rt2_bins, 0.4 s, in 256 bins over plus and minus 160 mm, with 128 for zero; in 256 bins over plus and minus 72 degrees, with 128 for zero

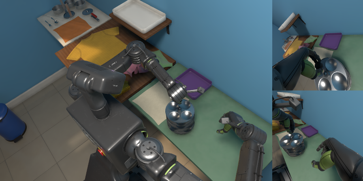R 383 -292 226, -22 45 -86, 90 43 0, 23, tips 15 20 124, 15 74 126, 6 43 74, -10 40 66, -21 39 59. L 392 -48 205, 1 1 -100, -67 -75 -1, 22, tips 15 -27 124, 24 -63 125, 6 -66 125, -10 -43 56, -22 -42 51. Base. Camera -121 -529 1182, 33 55 -77, 72 -67 -18

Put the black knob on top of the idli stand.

0 128 128 128 128 128 128 194 128 128 128 128 128 128 128 128 128 128 128 128 128 128 128 115 115 127 128 128 132 235 128 128 128 128 128 128 128 128 128 128 128 128 128 128 128 128 128 128
